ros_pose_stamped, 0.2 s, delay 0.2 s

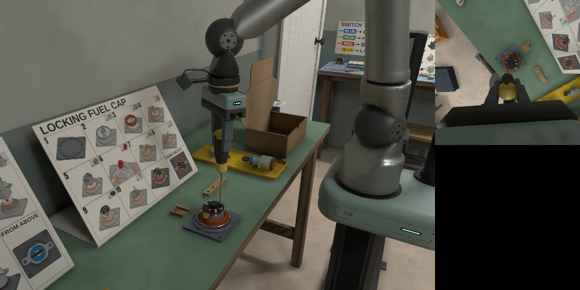R 301 -295 1024, 2 -1 -100, -52 -85 0, 31. Base. Camera 915 37 1327, -80 -45 -40, -49 87 1
pose: {position: {x: 0.3009, y: -0.2947, z: 1.0236}, orientation: {x: 0.962, y: -0.273, z: 0.009, w: 0.001}}
gripper: {position: 0.0310}
base: {forward: 0.0000, left: 0.0000, turn_left: 0.000}

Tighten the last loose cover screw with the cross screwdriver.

pose: {position: {x: 0.3008, y: -0.2949, z: 1.0276}, orientation: {x: 0.971, y: -0.240, z: 0.009, w: 0.000}}
gripper: {position: 0.0001}
base: {forward: 0.0001, left: 0.0000, turn_left: 0.000}
